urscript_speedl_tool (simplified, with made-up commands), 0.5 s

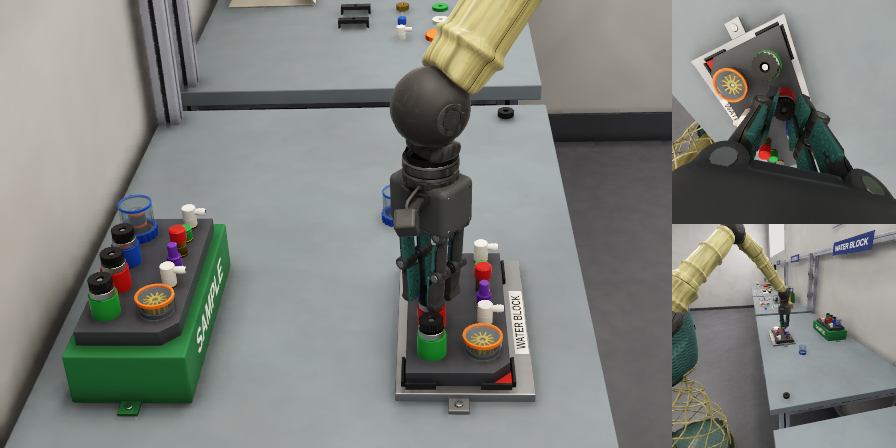R 73 733 1055, 0 100 -1, -73 0 68, 23. Camera 1684, -3 52 85, 100 5 0

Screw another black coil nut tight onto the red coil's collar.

speedl(in_tool([-0.002, 0.002, 0.000, -0.01, -0.02, -1.06]), a=5)
rq_move(167)
